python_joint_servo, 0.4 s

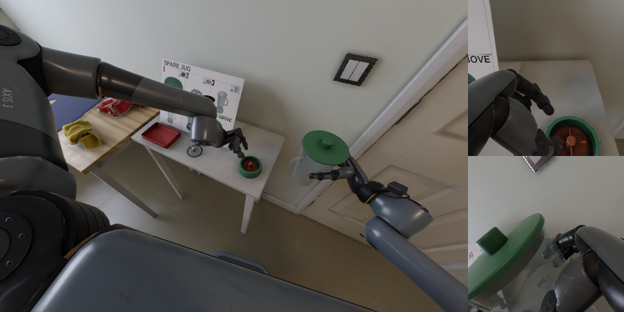R joints -18 70 -20 132 12 1 119, 469 -150 173, 16 95 -25, 99 -17 0, 89, tips 17 -13 121, 28 93 125, 6 91 125, -16 87 121. L joints 96 73 -111 117 -125 29 -72, 507 92 91, -3 -51 -86, -98 -16 13, 18, tips 17 -22 124, 26 -70 125, 6 -44 75, -13 -40 67. Torso joints 631. Base. Camera 122 21 577, 58 16 -80, 27 -96 0
right.servo_j([-0.311, 1.213, -0.349, 2.296, 0.209, 0.024, 2.077])
right.gripper.move(0.089)
right.move_thumb(0.017, -0.013, 0.121)
right.move_index(0.028, 0.093, 0.125)
right.move_middle(0.006, 0.091, 0.125)
right.move_ring(-0.016, 0.087, 0.121)
left.servo_j([1.671, 1.278, -1.934, 2.047, -2.174, 0.506, -1.254])
left.gripper.move(0.018)
left.move_thumb(0.017, -0.022, 0.124)
left.move_index(0.026, -0.070, 0.125)
left.move_middle(0.006, -0.044, 0.075)
left.move_ring(-0.013, -0.040, 0.067)
torso.move(0.631)
base.move(0.000, 0.000, 0.000)

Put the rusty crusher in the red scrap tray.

right.servo_j([-0.313, 1.217, -0.344, 2.301, 0.211, 0.022, 2.081])
right.gripper.move(0.074)
right.move_thumb(0.017, 0.008, 0.124)
right.move_index(0.026, 0.068, 0.124)
right.move_middle(0.006, 0.073, 0.122)
right.move_ring(-0.015, 0.083, 0.121)
left.servo_j([1.569, 1.085, -1.764, 2.154, -2.414, 1.076, -0.584])
torso.move(0.629)
